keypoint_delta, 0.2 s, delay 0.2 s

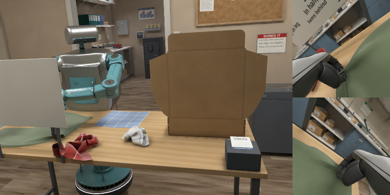R -902 522 1206, 0 100 -1, -44 -1 -90, 3, tips 17 44 119, 20 60 123, 4 63 123. L -510 522 1216, 0 100 -2, -7 2 100, 5, tips 17 -43 119, 21 -62 123, 4 -64 123. Base. Camera 536, -2 27 96, 100 7 0

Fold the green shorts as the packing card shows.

R502502506509500514494500485t498489505i501505502m500503502 L499502507500499515502499485t498511505i501496502m500498502 B500500500
